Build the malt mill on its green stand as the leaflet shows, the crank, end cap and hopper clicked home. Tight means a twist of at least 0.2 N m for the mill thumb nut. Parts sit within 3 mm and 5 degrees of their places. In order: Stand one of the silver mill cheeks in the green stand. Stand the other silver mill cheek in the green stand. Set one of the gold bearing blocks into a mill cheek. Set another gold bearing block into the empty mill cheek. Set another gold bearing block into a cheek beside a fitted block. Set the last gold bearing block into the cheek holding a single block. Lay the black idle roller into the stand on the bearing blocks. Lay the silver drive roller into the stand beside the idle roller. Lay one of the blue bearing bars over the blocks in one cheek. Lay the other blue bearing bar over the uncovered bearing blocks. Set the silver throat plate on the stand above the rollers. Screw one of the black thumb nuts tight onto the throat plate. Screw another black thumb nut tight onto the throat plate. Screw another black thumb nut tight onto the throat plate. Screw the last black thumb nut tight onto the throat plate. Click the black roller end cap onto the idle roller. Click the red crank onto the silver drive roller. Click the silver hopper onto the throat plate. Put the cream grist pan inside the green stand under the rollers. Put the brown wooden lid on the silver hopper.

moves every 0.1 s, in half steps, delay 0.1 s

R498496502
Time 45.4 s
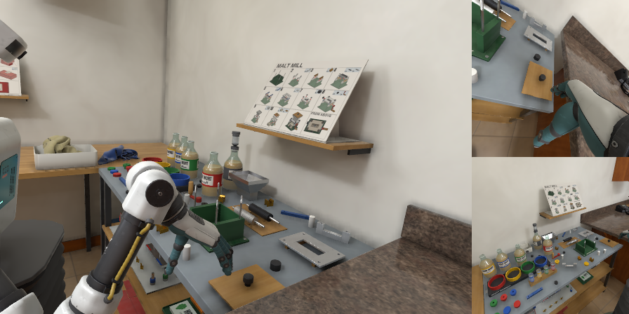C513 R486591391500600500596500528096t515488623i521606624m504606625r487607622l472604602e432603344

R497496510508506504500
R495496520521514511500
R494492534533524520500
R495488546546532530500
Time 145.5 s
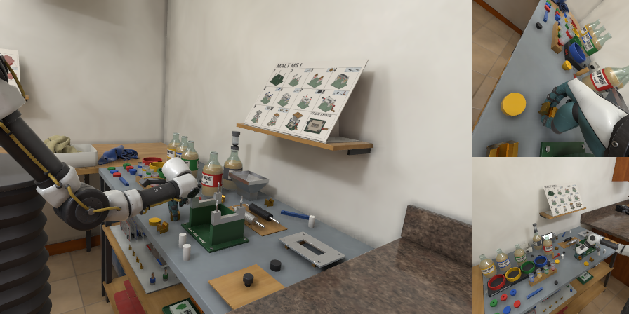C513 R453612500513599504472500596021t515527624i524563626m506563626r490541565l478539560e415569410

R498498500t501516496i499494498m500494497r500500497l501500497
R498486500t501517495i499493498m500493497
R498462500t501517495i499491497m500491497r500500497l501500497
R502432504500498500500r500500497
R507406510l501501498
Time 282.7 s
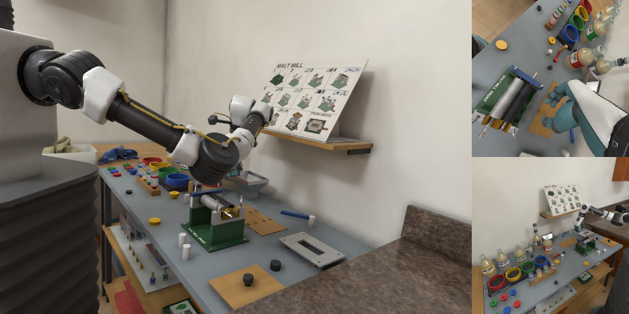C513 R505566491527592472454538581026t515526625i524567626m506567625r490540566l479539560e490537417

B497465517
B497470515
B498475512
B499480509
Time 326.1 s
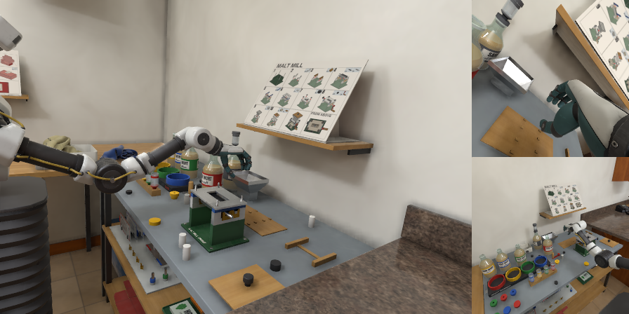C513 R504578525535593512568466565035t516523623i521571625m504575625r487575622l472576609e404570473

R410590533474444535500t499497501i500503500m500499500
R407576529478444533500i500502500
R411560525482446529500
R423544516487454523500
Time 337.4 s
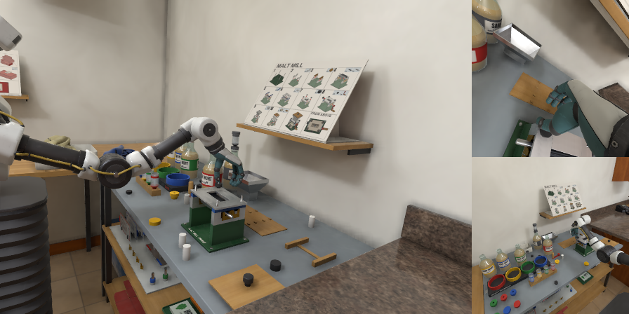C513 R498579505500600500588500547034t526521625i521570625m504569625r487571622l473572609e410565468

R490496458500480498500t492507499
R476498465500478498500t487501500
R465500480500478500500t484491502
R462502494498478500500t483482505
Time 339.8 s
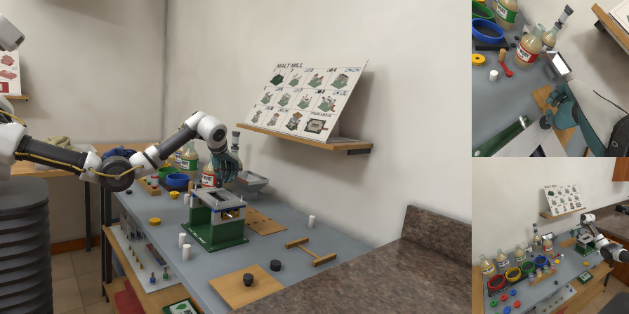C513 R492578505501600502542498591013t514542619i521570625m504569625r487571622l473572609e415564458

R511508519t502449503
R512510533t502450502l500502500
R505512522t503458501
R492514500t505470499
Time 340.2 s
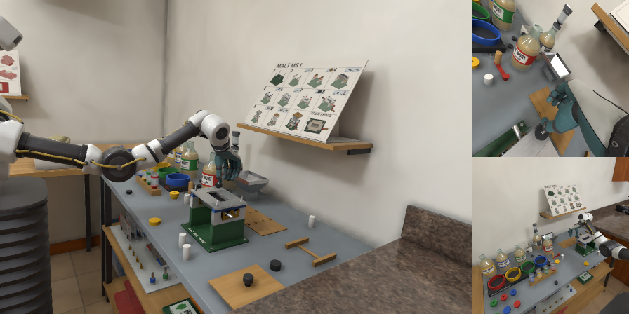C513 R494577510501600501543499590036t513521624i521572625m504572625r487572622l473574609e415558463

R477514489t506477499
R469514482t508480499
R465512474t509482499
R474504469t502493499
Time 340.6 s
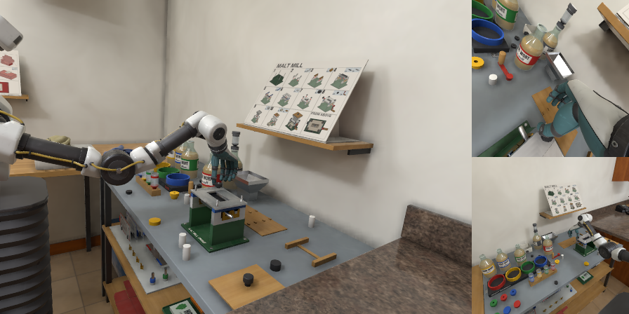C513 R490579508500600500543500590055t520502624i521573625m504572625r487573622l473575609e413563462

R481496475t496514500
R491498474t495518501
R498496472t496515501
R506496472t498508500
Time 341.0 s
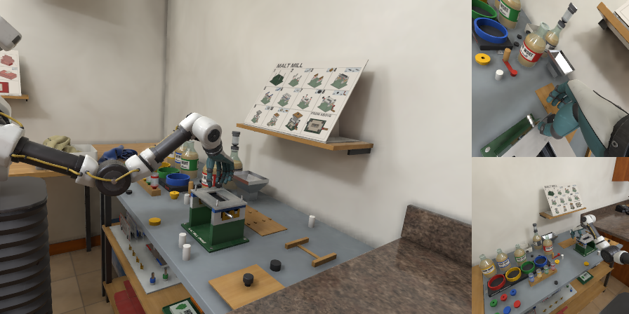C513 R488579503500600500543500590042t516516624i521573625m504572625r487573622l473575609e413567459

R513496475t499504500
R513496481t499503500
Rt500501500
hold
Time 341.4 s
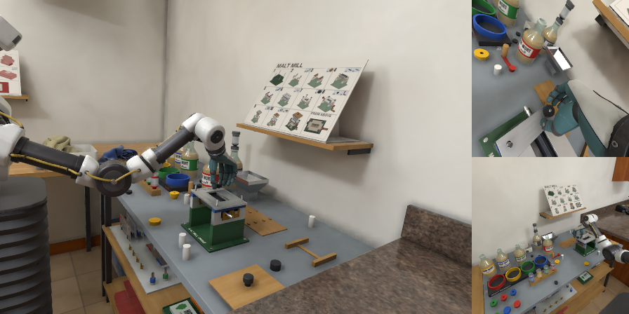C513 R490579499500600500543500590036t515522624i521573625m504572625r487573622l473575609e415566456

hold
R493498518r500498500l500498500
R490498537t500505499i500498500
R495498546t500502500i500497500m500497500
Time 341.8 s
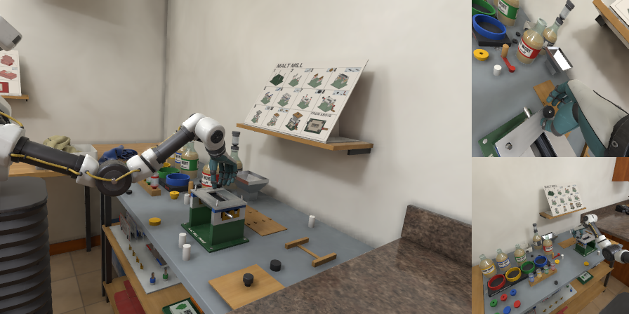C513 R490579501500600500543500590036t515521624i521573625m504572625r487572622l473574609e414566457

R506496542500500498500t501507499i500498500m500499500r500497500l500497500
R522496533t501515498i500497499m500499500
R535498516t500522496i499495499m500499500
R538498494r500502500l500501500
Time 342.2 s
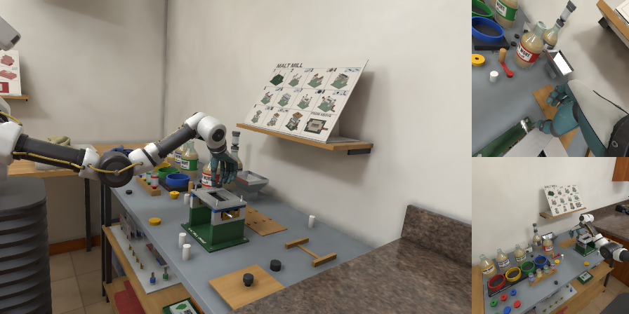C513 R492579508499600500543501590033t523522624i521568624m504571625r487568622l473571609e415559463

R533496472m500498500r500502500
R508496462t496490502i500504501m500500501
R486492463t498487503
R467496476t499484504
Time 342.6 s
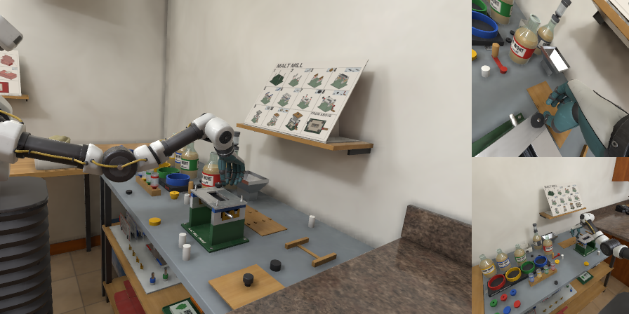C513 R497579503500600500543500590018t514535621i520568625m504570625r487570622l473572609e417557460

R457500488t502482504
R456502504t504478504
R459502518t511474505
R472500532t513474505
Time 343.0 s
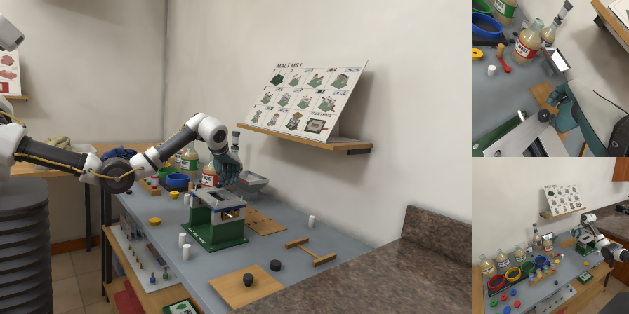C513 R492579502502600500543499590021t498534620i520570625m504570626r487570622l473572609e414565458

R486500537t521474505
R502500532t526477505
R517502515t529482504
R520502495t531488503
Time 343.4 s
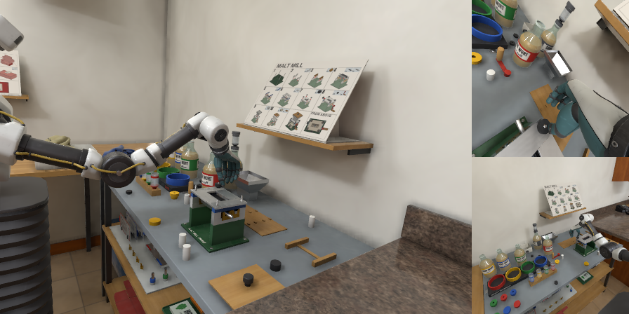C513 R495578507502600500542500591040t501516623i520570625m504570626r487570622l473572609e415558462

R515504477t530494501
R498504468t526497500
R480506465t523496500
R463506474t519493500
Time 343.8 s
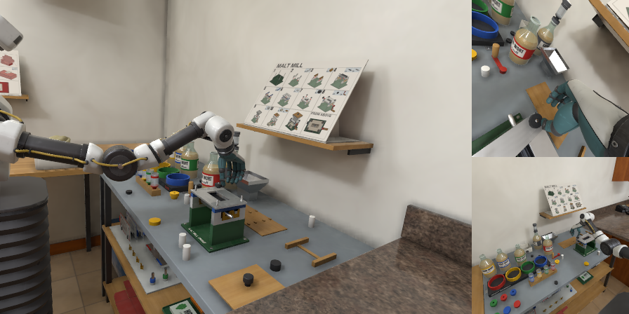C513 R497578503502600500542499591028t516527623i520570625m504570626r487570622l473572609e416558459

R453506487
R448506507t519481502
R451504523t521477503
R464504536t526474503
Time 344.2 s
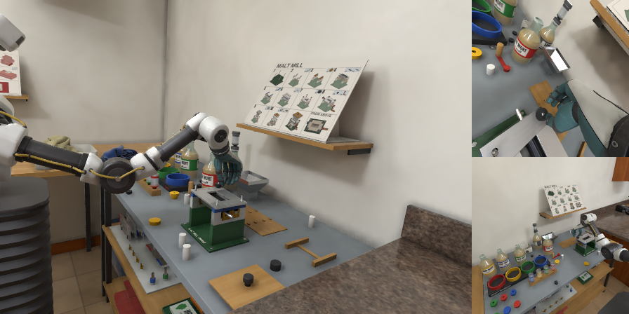C513 R494578501503600500543499590021t507534621i520570625m504570626r487570622l473572609e415564458

R478504541t530474502
R496506536t532477502
R509506524
R514506501t534490501
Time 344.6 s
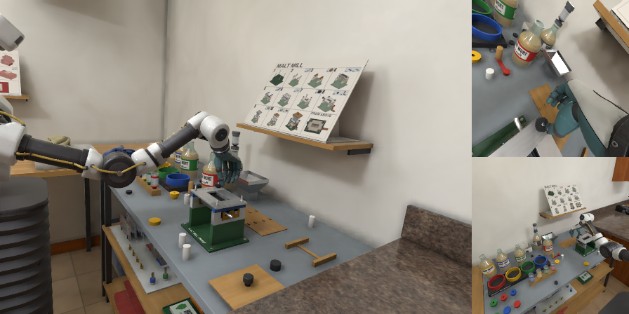C513 R495578506502600500542500591040t503515623i520570625m504570626r487570622l473572609e415561462

R509506481t532496500
R494506470t528500499
R478508469t523500499
R463508476t520497499
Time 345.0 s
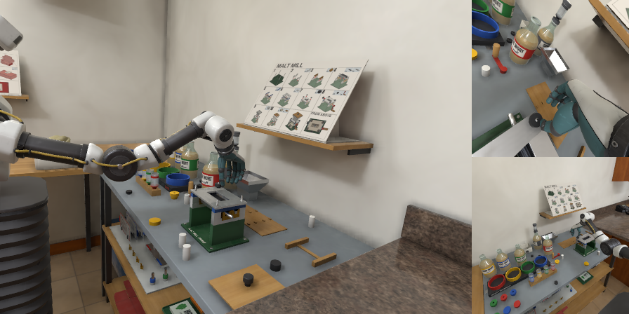C513 R497578502502600500542499591031t517524624i520570625m504570626r487570622l473572609e416558459

R453508489t519492500
R448506509t518485502
R451506525t519480503
R462506538t523476504
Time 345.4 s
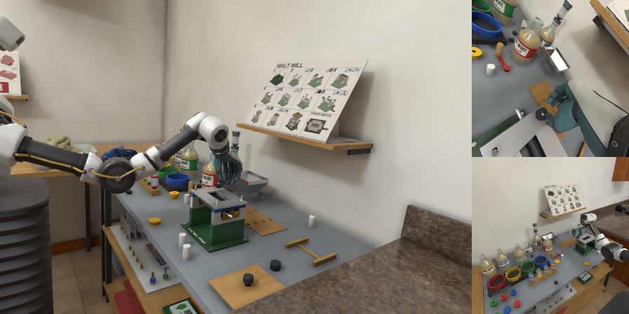C513 R494578501503600500543499590021t507534621i520570625m504570626r487570622l473572609e415564458

R478506541t528476503
R498506536t531479503
R511506523t533484502
R518506503t532491501
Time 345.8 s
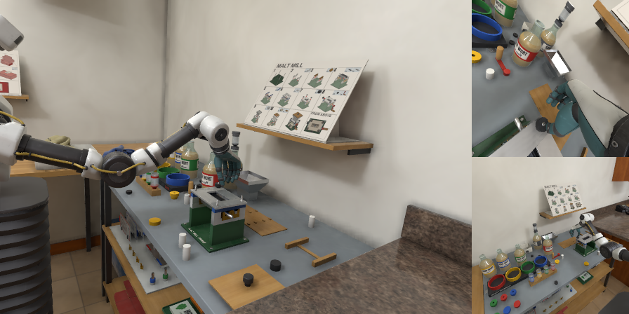C513 R495578506502600499542500591041t504514624i520570625m504570626r487570622l473572609e415558462

R515506483t532498500
R500508466t527502499
R482508459t523502499
R460508468t519499499
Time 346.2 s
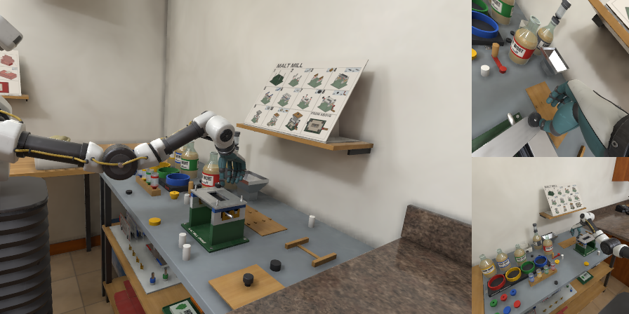C513 R498578502502600500542499591029t519526624i520570625m504570626r487570622l473572609e417557459

R443508483
R436506509t516483502
R438506531t519476503
R457504550t524472504
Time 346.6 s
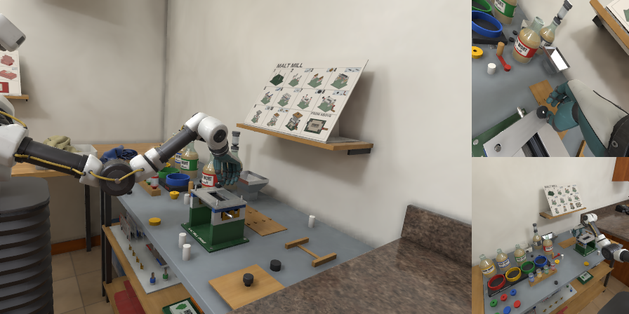C513 R493578500503600500543499590016t507539620i520570625m504570626r487570622l473572609e415565457

R479508559t528472504
R507510550t532477504
R524512529t539486502
R532516498t535500501
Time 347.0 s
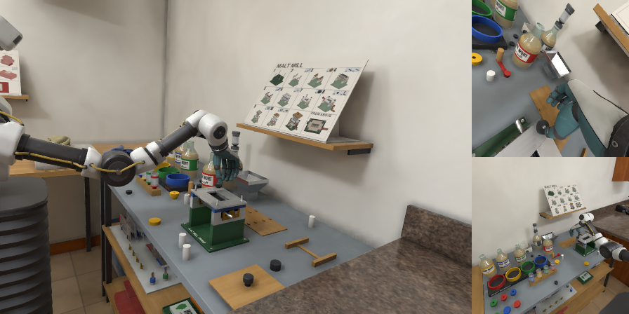C513 R494577507502600499542500591051t505504624i520570625m504570626r487570622l473572609e415557463

R529516474t522497501m500499500r500498500l500498500
R508518458t506509500i500497499m500498499r500494500l500495500
R485518453t498513500i500495499m500496499
R462518462t495513499i500493498
